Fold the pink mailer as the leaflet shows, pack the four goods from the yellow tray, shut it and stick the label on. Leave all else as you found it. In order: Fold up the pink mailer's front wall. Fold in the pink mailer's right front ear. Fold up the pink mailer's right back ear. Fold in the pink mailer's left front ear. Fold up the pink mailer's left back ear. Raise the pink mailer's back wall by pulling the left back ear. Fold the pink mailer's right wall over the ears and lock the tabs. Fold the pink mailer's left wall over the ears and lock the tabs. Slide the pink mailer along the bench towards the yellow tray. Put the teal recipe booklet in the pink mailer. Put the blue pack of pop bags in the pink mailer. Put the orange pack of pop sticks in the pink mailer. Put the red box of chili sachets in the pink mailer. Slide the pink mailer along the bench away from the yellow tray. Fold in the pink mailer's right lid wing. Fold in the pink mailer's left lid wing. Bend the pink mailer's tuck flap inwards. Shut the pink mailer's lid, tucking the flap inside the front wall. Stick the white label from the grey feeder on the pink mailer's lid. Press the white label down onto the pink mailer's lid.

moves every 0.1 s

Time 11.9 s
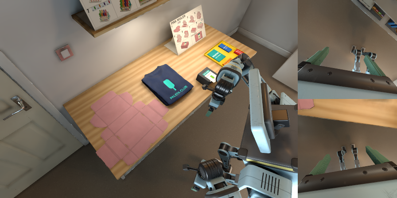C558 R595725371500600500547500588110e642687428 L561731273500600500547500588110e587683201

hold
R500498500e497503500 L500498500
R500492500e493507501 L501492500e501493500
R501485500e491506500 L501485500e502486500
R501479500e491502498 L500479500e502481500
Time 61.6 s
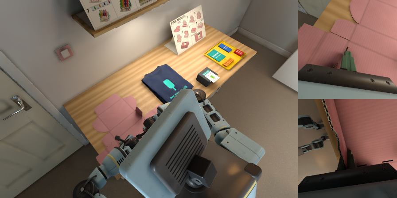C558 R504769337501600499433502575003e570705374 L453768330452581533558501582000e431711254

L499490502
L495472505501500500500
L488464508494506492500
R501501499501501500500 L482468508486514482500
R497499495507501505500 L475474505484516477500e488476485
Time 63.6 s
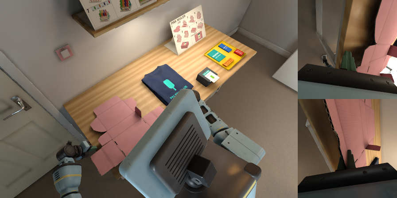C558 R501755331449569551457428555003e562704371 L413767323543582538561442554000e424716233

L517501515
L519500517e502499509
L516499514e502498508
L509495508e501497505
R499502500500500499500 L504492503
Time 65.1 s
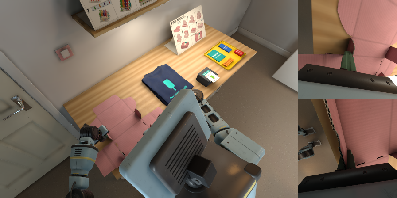C558 R500769333484598515436478574003e567704373 L431757338517595526573470561000e426705248

R498499500487500489500 L522504519492498515500e516487535
L521510518493498513500
R500500499499499498500 L518515515495499511500
R500500500500499499500 L514517512496499509500
L509519508
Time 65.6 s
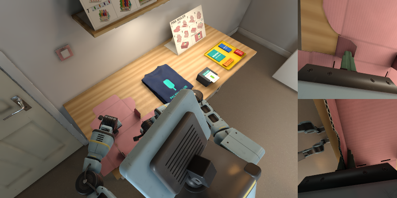C558 R499769333498600499435499576003e566705373 L441761347492599515575496566000e436703264

L506517506499500502500
L503513503
L501504500500500499500
L497482495497500496500
L492461490493500494500
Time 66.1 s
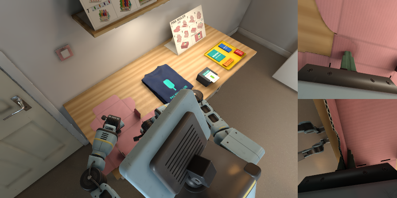C558 R499769333497600499435499576003e566705373 L444767349490599512575500566000e438704267

L489449486492500493500e495473499
L489452484492500492540e495473497
L486468484494500495540
L483486485497500498540
R501500500500499498500 L488496491500500500534
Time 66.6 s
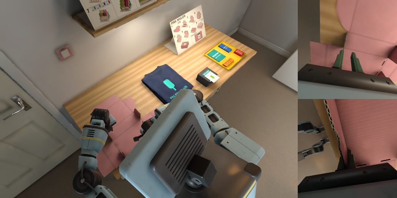C558 R499769333497600499435499576003e566705373 L437746342500600500575500566023e434694264

L496499497500500500500
hold
hold
hold
R500500500500500499500
hold
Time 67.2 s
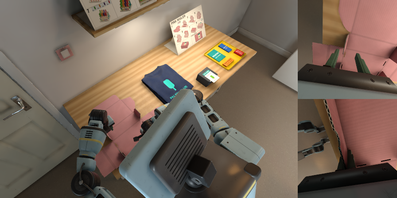C558 R499769333498600499434499576003e566705373 L435745340500600500575500566050e434694263

hold
L496513502
L493527504500500500480
R500501500 L495533503
L498529501
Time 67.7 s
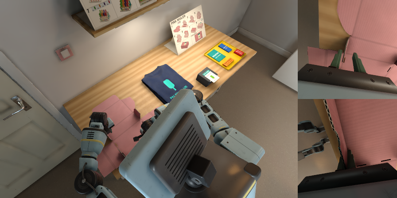C558 R499769333498600499434499576003e566705373 L433754341501600500575500566033e435699264

L500518500
L500507500500500500470
hold
hold
hold
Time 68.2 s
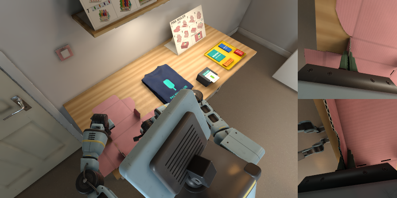C558 R499769333498600499435499576003e566705373 L433759341500600500575500566003e436701264

L501499500501500501500
L503497497503500503500
L507495493506500506500
L512495488507499509500
L517496486507498512500e487492480
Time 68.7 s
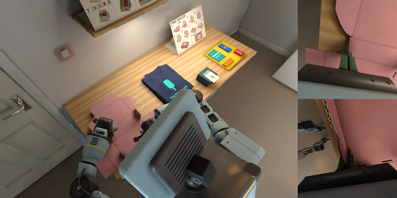C558 R500769333499600499433501574003e566705373 L436757338487599509573504568002e431701258

L522500484508496515500
L526504484509494515500
L528510484510492513500
L528517486511491511500
L524522489512493507500
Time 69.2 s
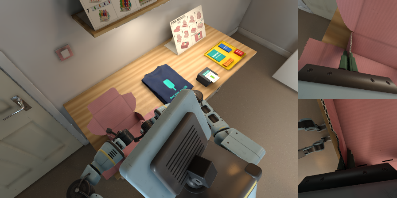C558 R500769332500600499433501574003e566705373 L444758330456587521560511579004e429700254

L518525492512497503500
L512524494511500501500
L508522496508501500500
L505521498e500510496
L503522499500502497500e501507498
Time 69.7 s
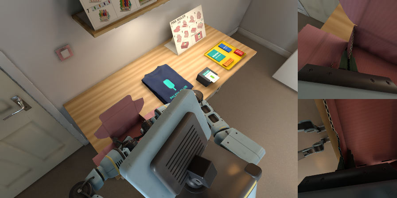C558 R500769333499600500434499575003e566705373 L450766327448579534556500583004e429707252

L501518500e501506499
hold
hold
hold
R499501501500500500500 L499513501
hold
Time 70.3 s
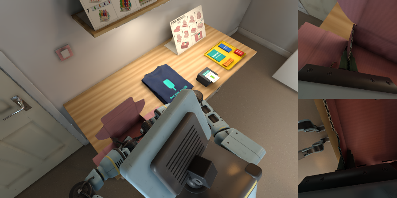C558 R500769333499600500434500575003e566705372 L450767327450580533556501583003e429707252

hold
hold
R499501501500500500500
hold
R499500501
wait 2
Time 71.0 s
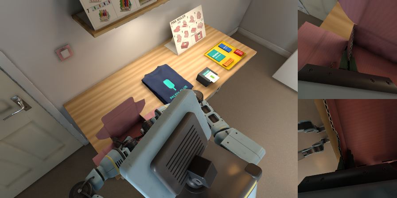C558 R500770333498600499434500575003e566706373 L450767327450580533556501583003e429707252

R499500501500500499522
hold
hold
hold
R499492501
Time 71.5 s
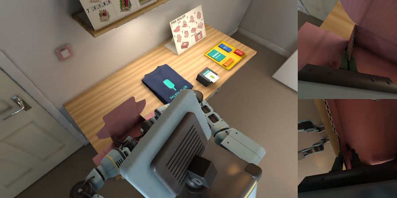C558 R500770333499600499434500575025e566706373 L450767327450580532556502583002e429706253

R498476501
R499460503500501500500
R502450507500502500500
R509456518498511502500
R517473535494526505500e544488514
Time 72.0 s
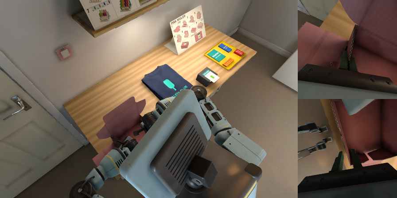C558 R500751335498600499437499577025e570696375 L450767327450580532556502583002e429706253

R524489548491536507500e560497514
R526496553491538508500
R525500554491539508475
R524505555491539507500
R523510555491539507500
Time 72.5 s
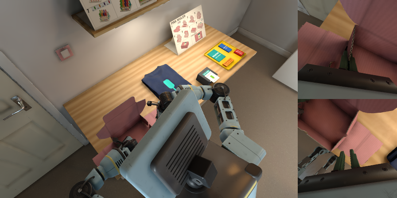C558 R513746361480598491498509600017e603698379 L450767327450580532556502583002e429706253

R522514556492540508500e546504493
R522517556492540508500
R522517556491539508500
R516513544493530506500
R508507522497515503500
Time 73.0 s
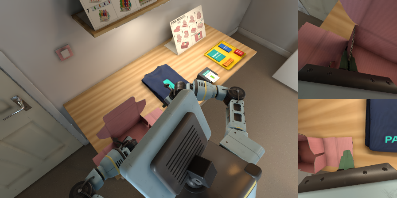C558 R526754390461592498562528573000e623700374 L450767327450580532556502583002e429707252

hold
hold
hold
hold
R498501501
R497502501
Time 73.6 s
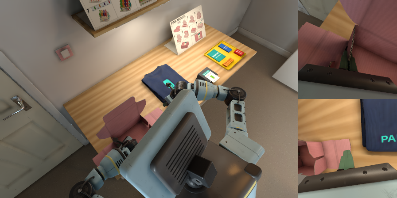C558 R527755392460592499567530568000e623701374 L450767327450580532556502583002e429707253

hold
hold
hold
L501515500499501496500
L503517499497501493500
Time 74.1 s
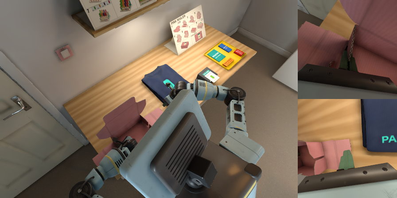C558 R527755392460592500567530568000e623701374 L450767327452582531556502583003e429707252

L502516499498501494500
hold
L501513500
hold
R499502501
R502509499499500501500 L501514500
R505517497 L501515500
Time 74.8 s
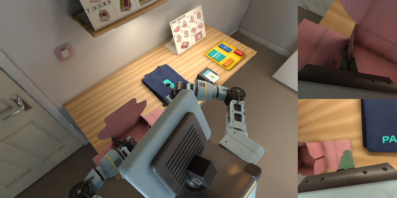C558 R527755392460591499566530568000e624701374 L451768327454584530556501583003e428707252

R505523499498500502500 L501515500501501497500
R504525503498500502500 L501515500503501496500
R503527504498500502500 L500514500505501495500
R503525504498499502500 L500513500506501494500
R501516503 L501513500506501494500
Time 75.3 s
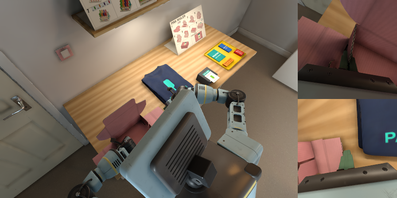C558 R529768392456590496565535568000e626706373 L451768327458585532556497583003e427708249

R498506500499500501500e500498500 L501513501506501494500
R490502492
R483499487
R484490488 L501514501501501500500
R489476492500500500520 L501514501500501501500
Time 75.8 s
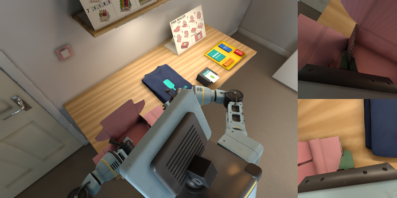C558 R526769389456589495565536567000e623706374 L451768326461585534556492583003e426708247

R489465492501500499500 L501515501500502501500
R489461492502501497540 L501514501500502501500
R485461489504501496500 L501514501500501501500
R481463486504501495520e478485508 L500514501500501501500
R475468481504502495500 L500515501499501502500
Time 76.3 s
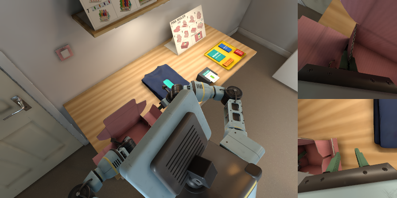C558 R519749383460592500567529568049e617699376 L451768326457585531556498583003e428708250

R470474476503502496500 L500515500499502503500
R465484471 L499515500500501502500
R462492469501500500500 L499514500
R465503472503500503500e467501502
R471513477505500505500
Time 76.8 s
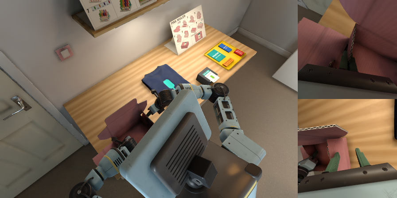C558 R501742369462592506569524568049e597697379 L451768327456585529556501583003e429708252

R477520482506500506500
R481523486507500506500
R484524488507500504500
R487523490507500502500
R492524493508502499500
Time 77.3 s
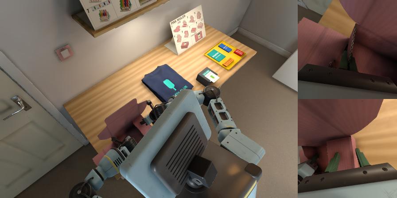C558 R492752361454587518567521571049e589704378 L451768327456585529556501583003e428708252

R497526497510505495500
R500528499511507491500e472506494
R501527500510508489490
R503525502506505492500
R504523503502502496490
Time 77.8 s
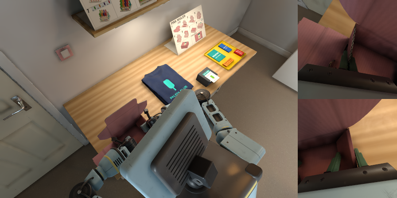C558 R492764360468587537576500565041e577707375 L451768327456585529556501583003e429708252

R504516505499500499490
R505510506499500500463
R505503506
R506501507
R505500506
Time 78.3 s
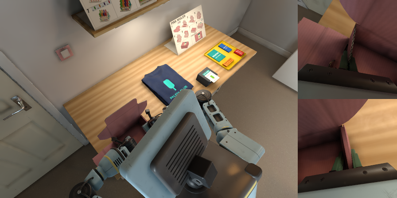C558 R494767361467587536576502565024e580709376 L451768327456585529556501583003e429708252

R503499505
hold
R500501502501500498495
R498507502
R497513502
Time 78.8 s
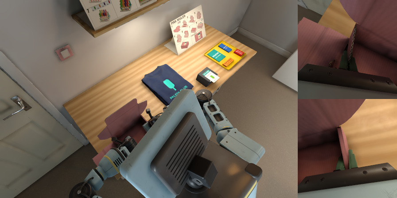C558 R495766362469587537576500565009e581709376 L451768327456585529557501582003e428708252

R497518502
R498520502e499506499
R499517501499500499503
R498517501
hold
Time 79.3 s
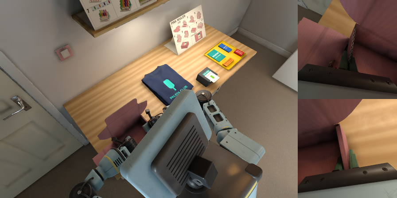C558 R495769362469588535576500565013e580709376 L451768327456585529557501582003e428708252

hold
R499510502502501501487 L499514500501501501511
R499507502 L500511500e500501500
R498506501 L502491497e498492499
R498506501 L504468494e495484495
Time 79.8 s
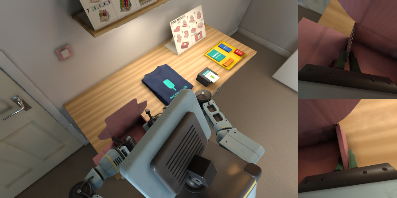C558 R495769362470589535576500565009e580709376 L452768326457586528558502582014e428706252

L501449492504500499500e491475489
L497447488502503496486e487473479
L484460480501507492500e481478458
L470477472500511488500e479485438
L460496467500512486500
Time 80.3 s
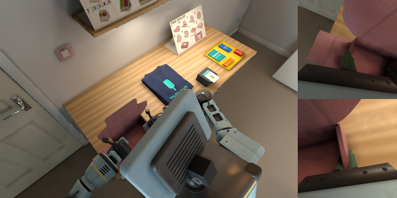C558 R495769362470589535576500565009e580709376 L446745316469589534565493576000e420694234

L455507467501512486500
R499506501501500503500 L454513467500511487500
R499506502499501505500 L454515468500511487500
R499505502498501506500 L456519469501511487500
R499505502498501507500 L460526472502511487500
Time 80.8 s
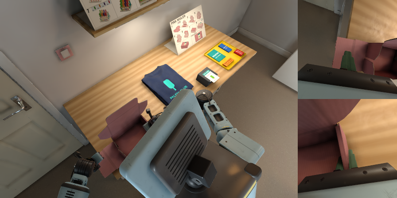C558 R495769362468589533576503565009e582710376 L425750301497592539575477562000e418698201

R499505502498501507500 L471540479503508490500e505511480
R499505502498501506500 L484549488504504493500e503512492
L502535502e501512502
R499506502501501503500 L515512513e499507510
R499506502502501502500 L515490514e498498510
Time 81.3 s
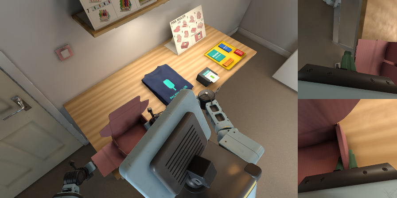C558 R495769362463588529575511565009e586710377 L417767296513589543576463553000e420703198

R499506502503501500500 L509477509500500500520e498492505
R498506501504501499500 L509466508499500501500e497487506
R498506501504501499500 L509461510497499503540e497486509
R498506501504501500500 L513460513496499504500
R498506501504501500500 L517463517496499505525
